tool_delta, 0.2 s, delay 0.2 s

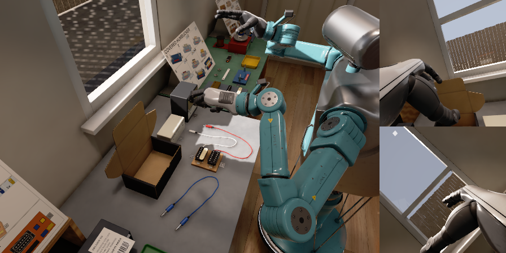R 126 323 855, -86 -12 -49, -47 -16 87, 96, tips 15 -12 123, 21 106 124, 4 106 125. L 29 488 615, -45 73 50, 87 50 5, 43, tips 15 -5 123, 15 -82 116, 6 -44 74. Base. Camera 1619, -1 69 73, 100 2 0

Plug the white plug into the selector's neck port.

L527524574491498536475t501480483i501512491m500500500
